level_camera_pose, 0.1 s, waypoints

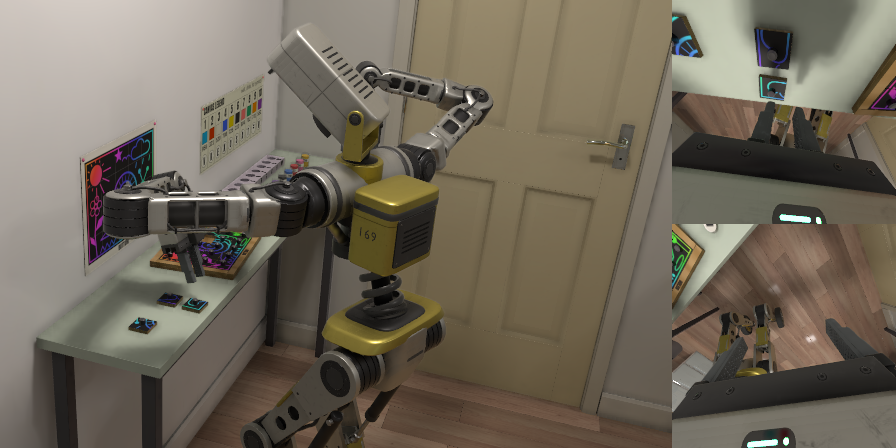R 119 647 1997, 0 100 0, 65 0 76, 110. L -246 835 1601, 32 94 -13, 38 -1 92, 26. Base. Camera 904, 3 39 92, 100 -9 0
R530662749500600500565500576110 L439709650532594487538499592026 B500500500

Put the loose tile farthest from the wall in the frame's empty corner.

L439716644536593490528500596026
